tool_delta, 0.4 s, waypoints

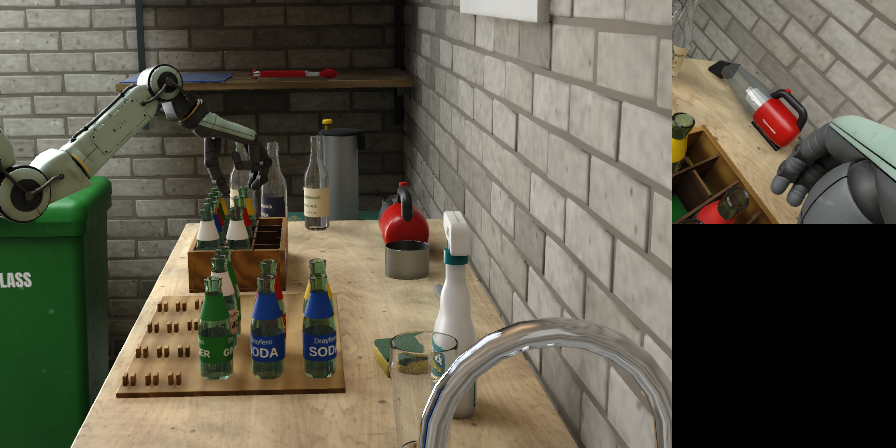R -199 375 2065, 14 99 5, 91 -15 39, 41, tips 19 26 149, 31 86 150, 8 86 150, -14 50 75. Base. Camera 1466, 0 22 98, 100 1 0

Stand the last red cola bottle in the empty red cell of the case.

R339463493499496521501t500500500i500500500m500500500r501498504 B500500500
